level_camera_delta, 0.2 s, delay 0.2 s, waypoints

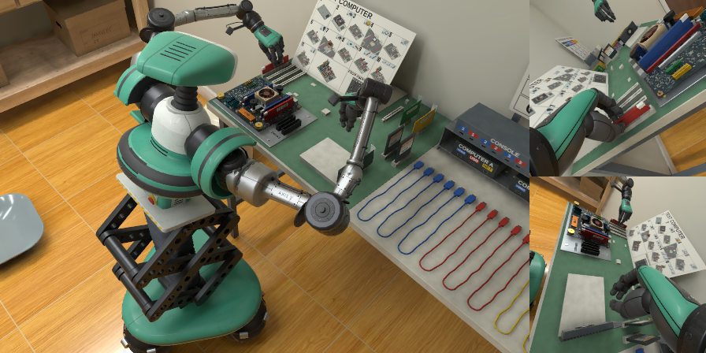R 234 943 1059, -1 100 -2, -19 2 98, 5, tips 15 37 125, 24 57 126, 6 57 126, -10 40 66, -22 39 59. L 31 1075 1570, 31 95 -10, -62 28 73, 1, tips 15 -38 124, 24 -55 125, 6 -55 125, -10 -40 63, -21 -39 56. Base. Camera 1964, -1 74 67, 100 1 0

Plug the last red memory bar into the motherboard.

R500501500500500500501t500499500i500501499m500500500r500500500l501500500 L500497500500500500499t502485494i499507498m499508496r500500496l501499498 B500500500
